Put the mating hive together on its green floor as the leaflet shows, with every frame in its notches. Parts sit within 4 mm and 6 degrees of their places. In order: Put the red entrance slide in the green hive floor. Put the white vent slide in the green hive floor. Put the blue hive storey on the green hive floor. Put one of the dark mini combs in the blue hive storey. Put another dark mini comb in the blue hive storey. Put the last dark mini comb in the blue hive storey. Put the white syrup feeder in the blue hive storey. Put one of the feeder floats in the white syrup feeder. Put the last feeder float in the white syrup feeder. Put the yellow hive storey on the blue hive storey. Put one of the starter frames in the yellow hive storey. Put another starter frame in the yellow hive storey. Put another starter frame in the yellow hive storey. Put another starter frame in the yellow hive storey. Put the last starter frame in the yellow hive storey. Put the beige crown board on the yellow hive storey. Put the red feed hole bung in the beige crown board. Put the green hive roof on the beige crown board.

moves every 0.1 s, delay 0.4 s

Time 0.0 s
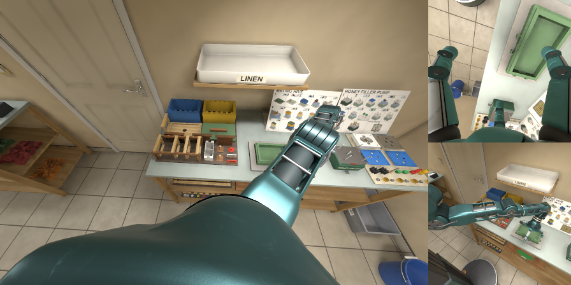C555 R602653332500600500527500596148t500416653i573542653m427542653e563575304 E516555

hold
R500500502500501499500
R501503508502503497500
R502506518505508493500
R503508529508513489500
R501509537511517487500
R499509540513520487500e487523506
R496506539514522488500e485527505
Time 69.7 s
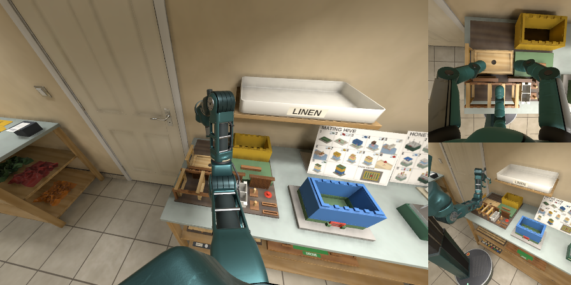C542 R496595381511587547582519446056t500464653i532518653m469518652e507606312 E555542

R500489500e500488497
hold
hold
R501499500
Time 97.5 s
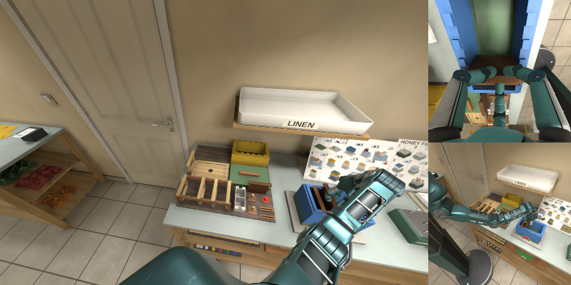C542 R631651324494600503437499422019t500485651i514508651m481511652e571615274 E555542

R500500500t499504499i494503499m513490493
R500500500500501501500t499504499i494503499m513490493
R500501500t499504498i494502498m513490493
R500502499500501501500t499504498i494502498m513490493
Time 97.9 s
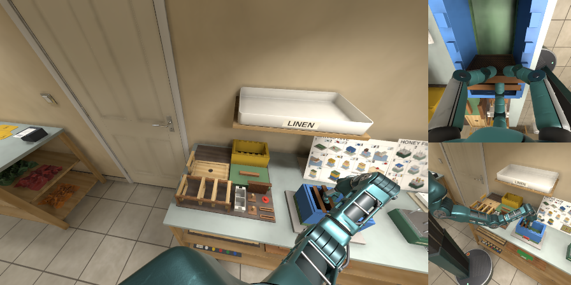C542 R631654324495600503437499422019t500485651i514508651m481511652e570617274 E555542

R500505499t499504498i494502498m513490493
R500507500t499504498i494503499m513490493
R500507500t499504498i494503499m513490493
R500505500t499504498i494503499m513490493
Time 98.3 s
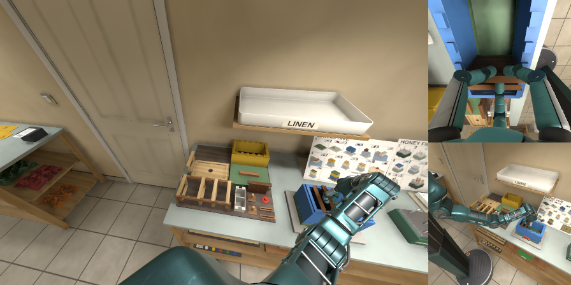C542 R631655324494600503436498423019t500485652i514508651m481511652e570616274 E555542

Rt499504498i494502498m513490493
Rt499504498i494502498m513490493
Rt499504498i494502498m513490493
Rt499504498i494503498m513490493
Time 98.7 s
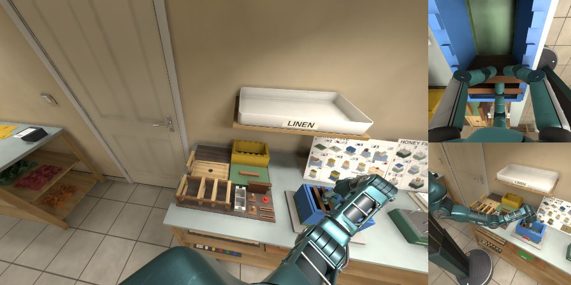C542 R631657323493600503436498423019t500485651i514508651m481511652e570617273 E555542

Rt500502499i497501499m507495497
Rt500500501i500500501m501500500
Rt500499500i501500500m499500500
Rt500498500i502501500m499501500
Rt500497500m498501500
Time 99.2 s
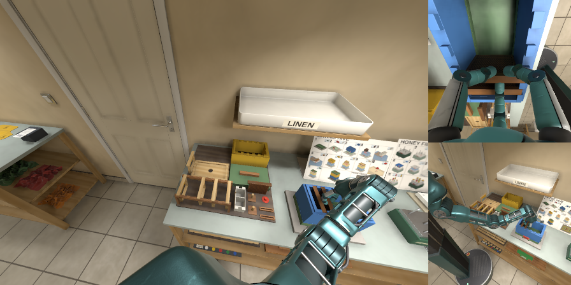C542 R631657323493600503436498423019t500485651i514508651m481511652e570617273 E555542

Rt500497500i503502500m497501500
hold
Ri502501500m497502500
Rm496502500
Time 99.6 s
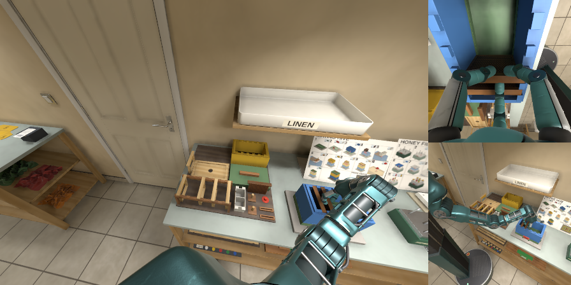C542 R631657323493600503436498423022t500483652i515509651m480512653e570617273 E555542

Ri499500500
Rm495503501
hold
hold
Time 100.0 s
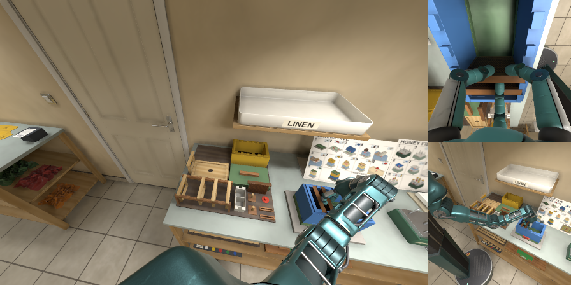C542 R631657323493600503436498423026t500480652i518510651m480512652e570617273 E555542

hold
R498495501m496503502
R497490501
R498486501
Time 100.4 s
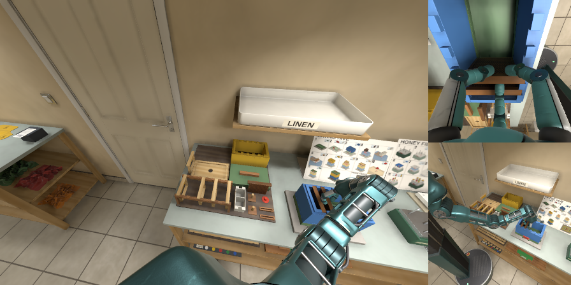C542 R631657323493600503436498423026t500480652i517510651m478512651e570617273 E555542

R500485500m499500501
R501490500t500497500i502501500m503498499
Ri502501501m505497499
Ri503502501
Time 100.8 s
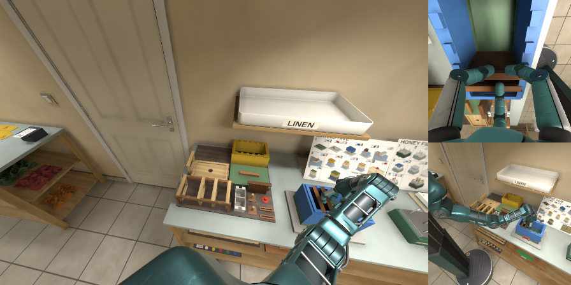C542 R630655324493600503436498423029t500480652i517510651m475514653e570617274 E555542

Rt500498501
hold
hold
hold
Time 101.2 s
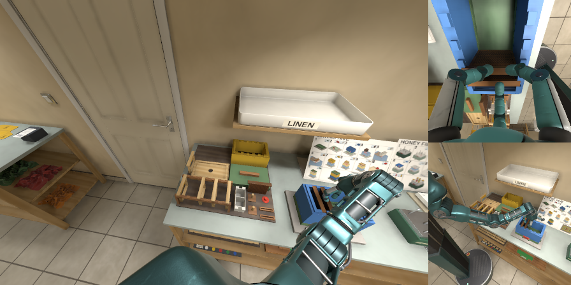C542 R630651324493600503436498423030t500478652i519511651m478513653e571615274 E555542

hold
hold
hold
hold
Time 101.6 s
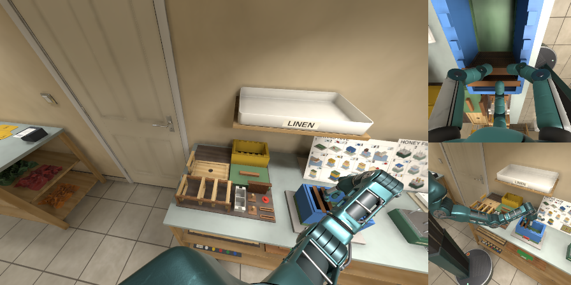C542 R630652324493600503436498423031t500476653i520512652m479512652e571615274 E555542

hold
R498489500500499500500t500497500i503502501m497501501
R495480502500497500500m497501501
R489482506500492500500m498501500
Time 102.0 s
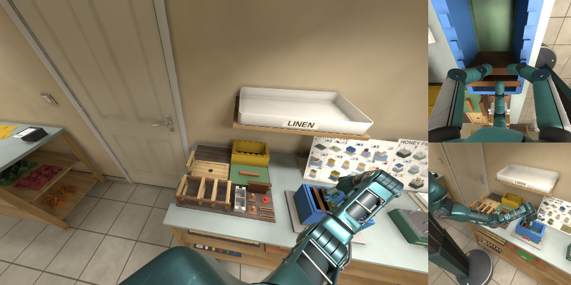C542 R630652324493600503436498423031t500476653i520512652m479512652e571615274 E555542

R482491510500488499500
R477499513500485499500
R473504514500482499500
R472506514500481499500
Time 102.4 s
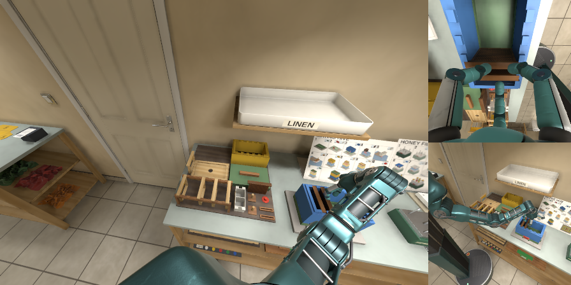C542 R629646324493600503439498421035t500474653i522513653m478513653e571614275 E555542

R472506514500481500500
R472506514500481500500
R472505515500481500500
R471505515500482500500
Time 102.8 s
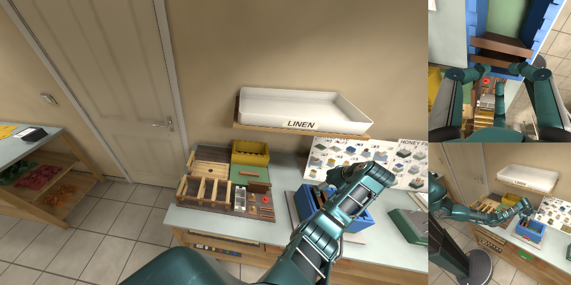C542 R619646329495600502459499409036t500473653i523513653m477513652e568617277 E555542

R472505515500482500500
R472506515500481500500
R472506514500481500500
R472506514500481500500
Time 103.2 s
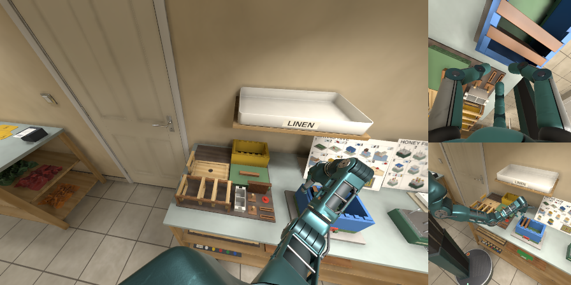C542 R607649336495600500486499401036t500473653i523513653m477513652e563620279 E555542

R472505514500481500500
R472505515500482500500
R472506515499482500500
R471506515499481500500
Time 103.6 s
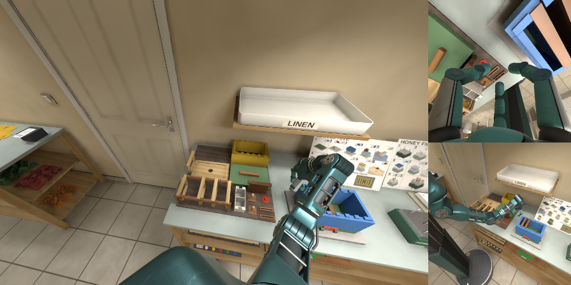C542 R594651342496600499514499401036t500473653i523513653m477513652e558622282 E555542

R472505514500481500500
R472505514500481500500
R472505514500482500500
R472505515500482501500
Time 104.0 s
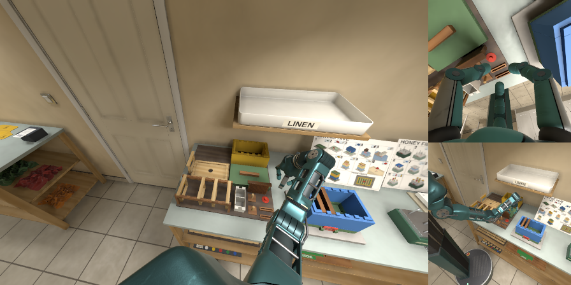C542 R582654348497600497540498408036t500473653i523513653m477513652e553622286 E555542

R474506514499483501500
R478512511499485500500
R483519509500489500500
R490523505500494501500
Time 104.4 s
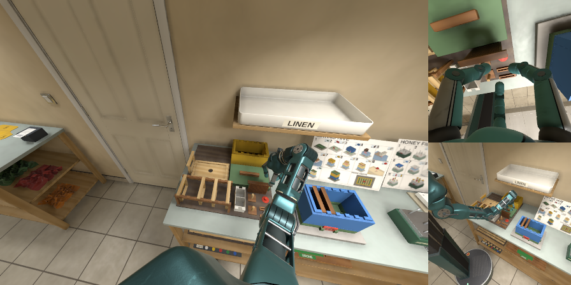C542 R570656354498600496564498423036t500473653i523513653m477513652e549621290 E555542

R497521501500497501500
R500513500
hold
hold
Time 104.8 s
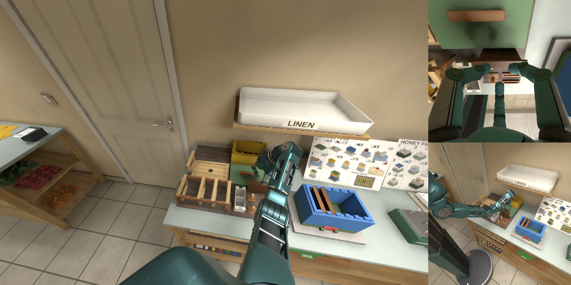C542 R562662358499600495578497437036t500473653i523513653m477513652e545620294 E555542

hold
hold
R502503500500501499500
R503508500
R502512500
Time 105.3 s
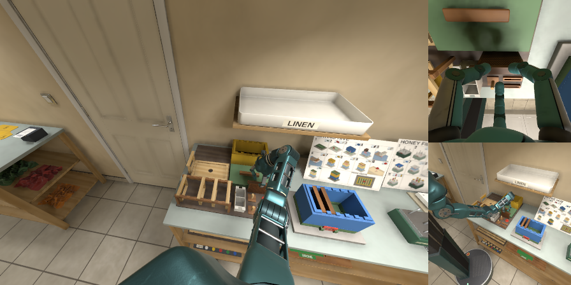C542 R561667358498600495579498438036t500473653i523513653m477513652e544621294 E555542

R501514500
R500510500
hold
hold
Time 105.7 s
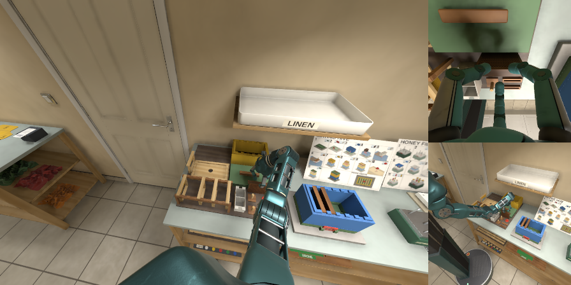C542 R562669358499600495578497438036t500473653i523513653m477513652e544621294 E555542

hold
Rt500506500i495497500m504498500
hold
Rt500506500i495497500m504498500
Rt500505500i495497500m504497500
Rt500501499i498499499m501499499
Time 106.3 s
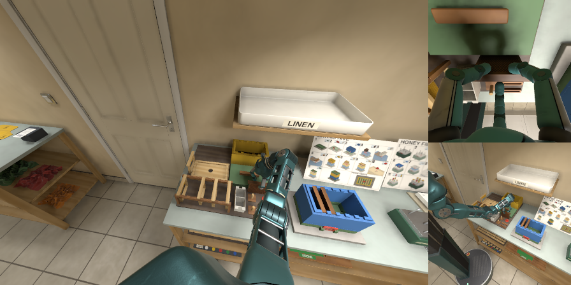C542 R562672358499600495578497438036t500473653i523513653m477513652e544621293 E555542

Rt500504498i495497497m505497497
Rt500506496i491495495m510494495
Rt500508497i489494495m512493495
Rt500507497
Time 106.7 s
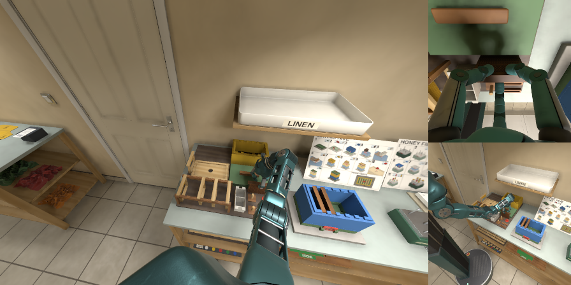C542 R562672358499600495578497438026t500480653i518510653m480511653e544621293 E555542

hold
hold
R500489500
R501477500500501500500
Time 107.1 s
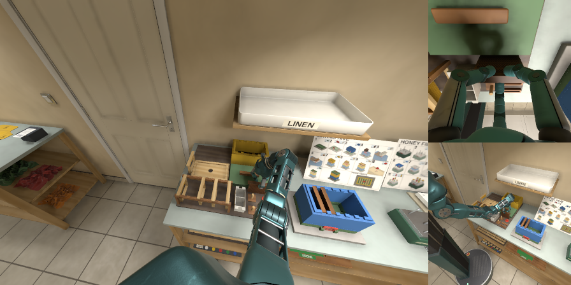C542 R562672358499600495578497438020t500483651i514508651m481511652e544621293 E555542

R505466498501503500500
R510461496500506500500i494497497
R518463492500510500500
R524470489500514500500
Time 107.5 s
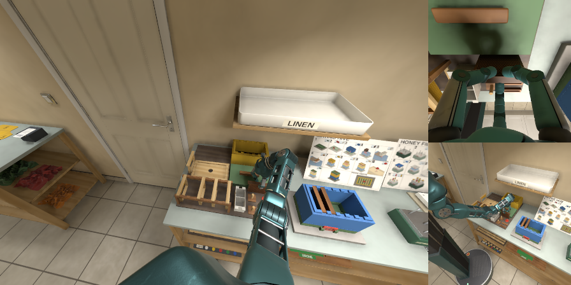C542 R562672358499600494578497438018t500485650i512507650m480511653e544621294 E555542

R529474487500517500500
R531475486500518500500
R532476486500519499500
R532476486500519499500
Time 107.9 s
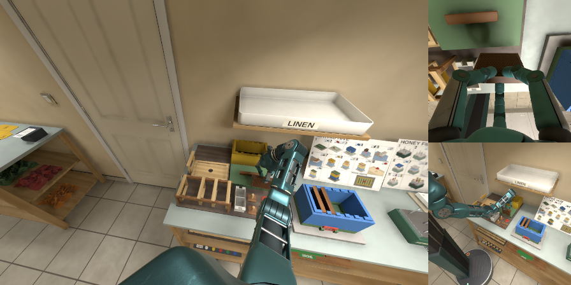C542 R566655357499600495572497431018t500485650i512507650m480511653e547619294 E555542

R531475486501518500500
R531476486500518500500
R532476486500519500500
R532476486500519499500
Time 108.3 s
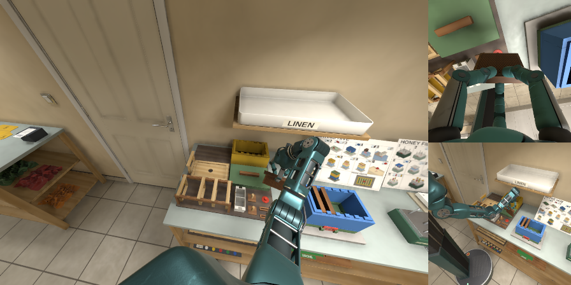C542 R579645351498600496552498415018t500485650i512507650m480511653e553616291 E555542

R532476486500518499500m512493494
R531476487500518500500
R531475487500518500500
R531475486500518500500
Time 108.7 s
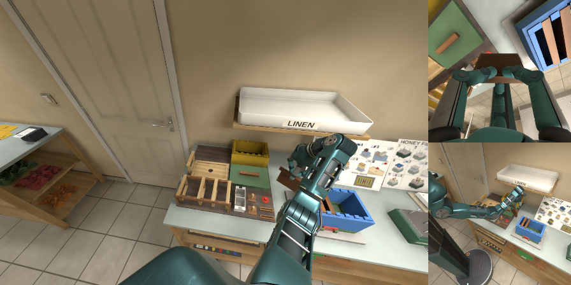C542 R592634346497600497527498404017t500486650i511507650m480512653e561612289 E555542

R531476486500518500500
R532476486500519500500
R532476486500519500500
R531476486500518500500
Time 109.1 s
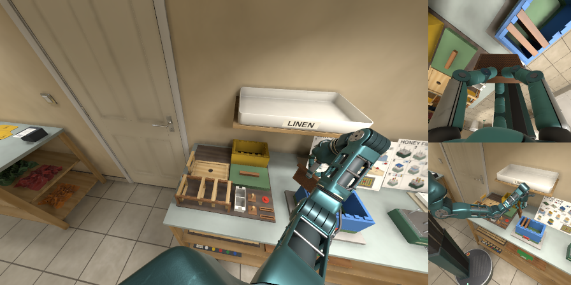C542 R606624340497600498500498400017t500486650i511506650m480512653e568605287 E555542

R531476486500518499500
R531477486500518500500
R531485486500519500500
R529497487500518500500
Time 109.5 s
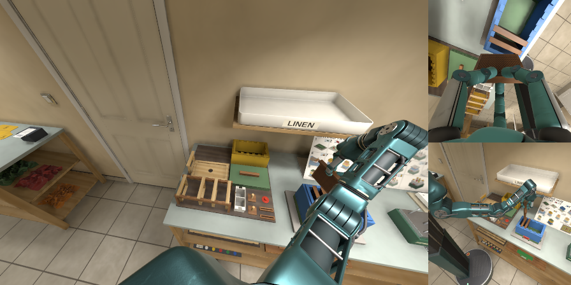C542 R620614334495600499472498404017t500486650i511506650m480512653e575595285 E555542

R521519491500512500500
R512536496500507500500
R505539499
R501532500
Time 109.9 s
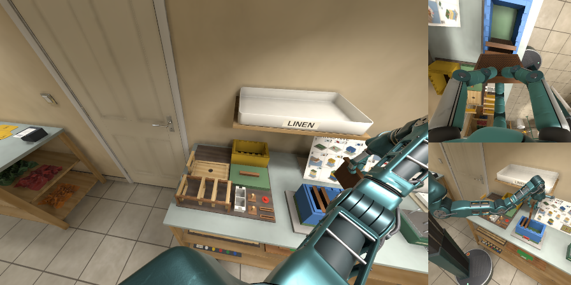C542 R633605328495600501447498415017t500486650i511506650m480512653e581583282 E555542

R500527500
R499526500
R499523499
R500520500
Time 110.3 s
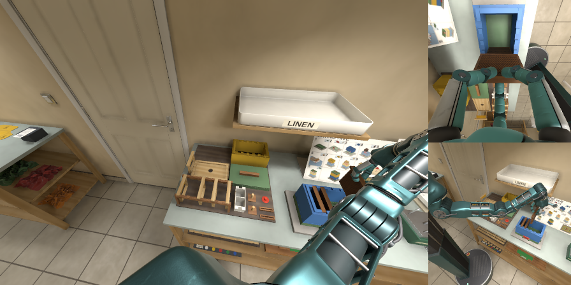C542 R639617326494600501437497422017t500486650i511506650m480512653e581588280 E555542

R500512500
hold
hold
R500499500
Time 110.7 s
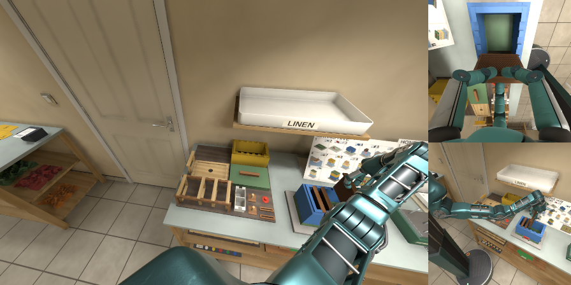C542 R639628326495600501437498422017t500486650i511506650m480512653e580595279 E555542

hold
hold
R502502501499499502500
R503505501499497503500
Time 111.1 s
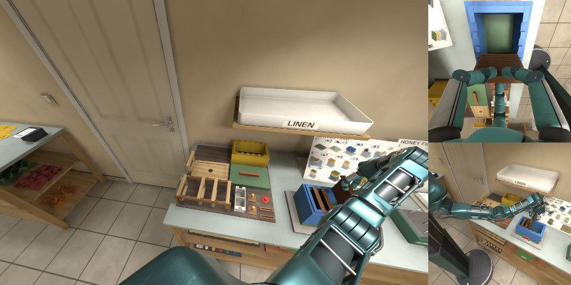C542 R639631326495600501437498422017t500486650i511506650m480512653e579597278 E555542

R502511501499498502500
R501518500
R500526500
R500530500
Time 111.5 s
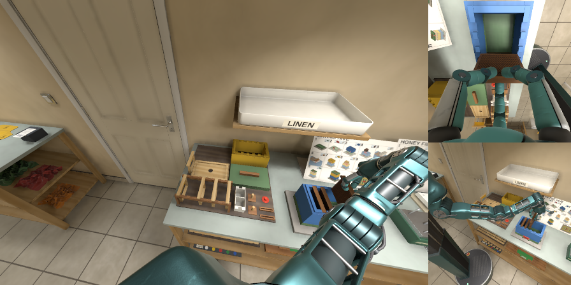C542 R640632326493600500438496422017t500486650i511506650m480512653e580595279 E555542

R500531500
R500530500
R500526500
R500520500
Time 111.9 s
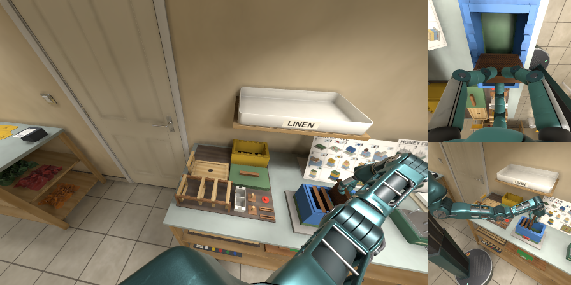C542 R640640326492600500439495421017t500486650i511506650m480512653e580596278 E555542

R500510500
hold
hold
hold
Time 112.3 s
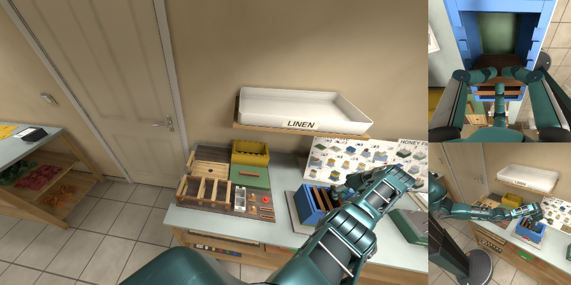C542 R640652326492600499439495421017t500486650i511506650m480512653e578600277 E555542

R500501500501500501500
R500502500501500502500
R500504500
R500506501
R500507501
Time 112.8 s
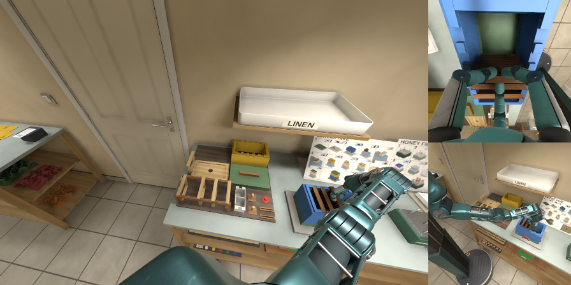C542 R640654326492600500439495421017t500486650i511506650m480512653e578600277 E555542

R500506501
R500504500
hold
hold
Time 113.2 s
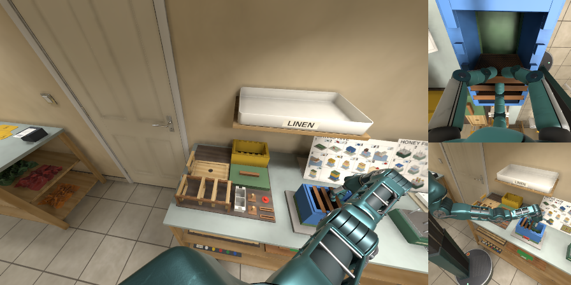C542 R640656326490600500439494421017t500486650i511506650m480512653e579599277 E555542

Rt500502499i497498498m511494495
Rt500497501i502501500m507496497
Rt500492502i507504502m501499499
Rt500491503i509505503m499500500
Rt500492502i509505503
